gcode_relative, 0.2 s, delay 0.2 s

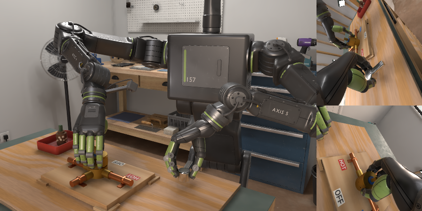R 510 -165 77, 0 -1 -100, 90 43 -1, 47, tips 15 17 124, 22 78 125, 4 80 126, -13 72 122, -28 84 110. L 454 51 51, 33 3 -94, -10 100 0, 25, tips 15 -28 124, 20 -69 125, 4 -67 126, -12 -63 122, -28 -65 109. Base. Camera 1094 258 405, -89 -39 -26, -40 92 -1

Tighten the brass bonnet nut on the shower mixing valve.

T1 G91 G1 X2.3 Y0.0 Z0.5 A0.2 B-0.1 C-22.2 S32.7
T2 G91 G1 X0.0 Y0.0 Z0.0 A0.0 B0.0 C0.0 S9.7
